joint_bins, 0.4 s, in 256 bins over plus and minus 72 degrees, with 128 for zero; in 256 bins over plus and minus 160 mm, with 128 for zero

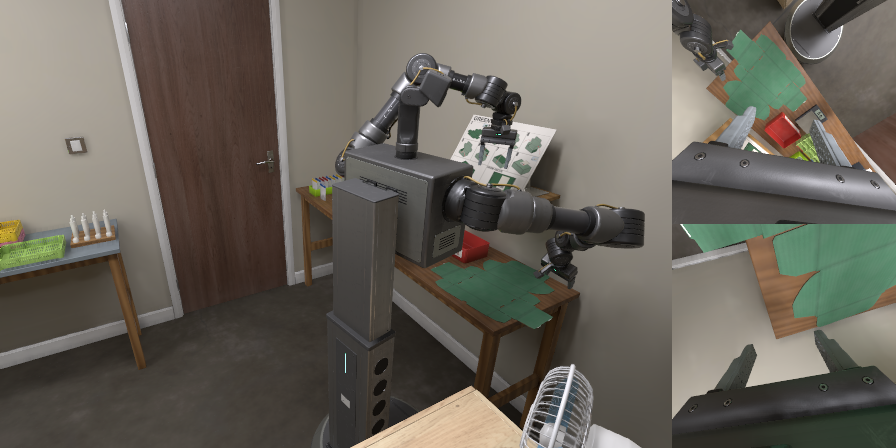R joints 81 42 -116 95 -28 -32 138, 631 -285 115, 58 9 -81, 7 98 16, 82. L joints 150 -12 -130 84 -37 65 -137, 465 -41 539, -4 2 -100, -46 89 4, 76. Torso joints 853. Base. Camera -824 -777 928, 56 72 -41, 78 -62 -1

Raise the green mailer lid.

124 120 129 115 129 131 126 80 101 135 142 141 109 95 203 176 128 128 128 128
